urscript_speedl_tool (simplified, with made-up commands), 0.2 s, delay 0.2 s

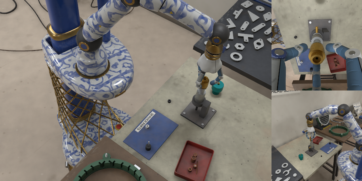R 300 995 850, -1 100 1, 33 1 -94, 47, tips 0 -32 146, 27 16 147, -27 16 146. Base. Camera 1213, 2 78 62, 100 -2 0

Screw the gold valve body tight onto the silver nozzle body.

speedl(in_tool([0.003, 0.001, -0.004, -0.02, -0.01, -2.06]), a=5)
rq_move(171)
set_thumb([0.000, 0.000, 0.000])
set_index([0.000, 0.000, 0.000])
set_middle([0.000, 0.000, 0.000])
set_base([0.000, 0.000, 0.00])
